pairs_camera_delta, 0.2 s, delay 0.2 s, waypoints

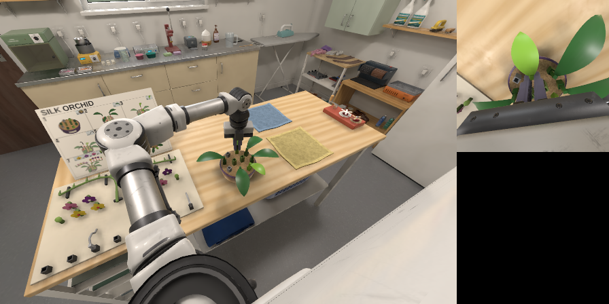R 38 -22 725, 0 69 73, 100 -5 5, 7. Base. Camera 606, 0 -70 -72

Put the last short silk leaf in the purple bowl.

position x=+0 y=+10 z=+10 rotation rx=-0.6 ry=+0.2 rz=-0.3 grip=-7 | base forward=+0 left=-1 turn_left=+0.0
